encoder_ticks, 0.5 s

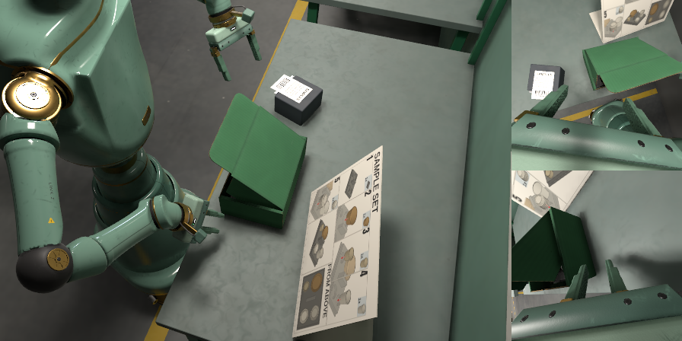R joints 64 67 -110 122 15 -36 131, 382 -226 77, 52 38 -76, -19 -82 -54, 32. L joints 123 48 -122 137 88 -61 75, 394 134 300, 38 -28 -88, -60 -80 0, 100. Torso joints 403. Base. Camera 599 -761 1155, -11 55 -83, 99 17 -2
2773,2812,796,3440,2219,1636,3542,32,3452,2597,658,3612,3045,1352,2900,100,403,0,0,2048

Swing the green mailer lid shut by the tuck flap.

3044,2810,518,3367,2467,2025,3323,32,3442,2430,758,3470,3339,1355,2622,100,403,0,0,2048
